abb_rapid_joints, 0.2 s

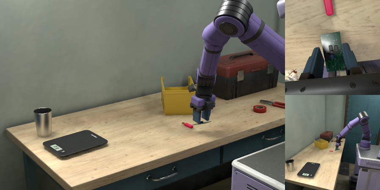R joints 109 -48 122 128 -108 -38 -39, 677 128 71, 13 -1 -99, 1 -100 1, 39. Camera -726 1382 793, 78 -54 -31, -57 -82 -2
MoveAbsJ [108.9,-48.1,122.2,127.6,-108.4,-37.6,-38.7], vmax, fine, tool0;
g_MoveTo 38.8;

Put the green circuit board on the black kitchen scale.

MoveAbsJ [106.6,-48.8,121.2,124.9,-109.4,-38.2,-35.5], vmax, fine, tool0;
g_MoveTo 0.8;
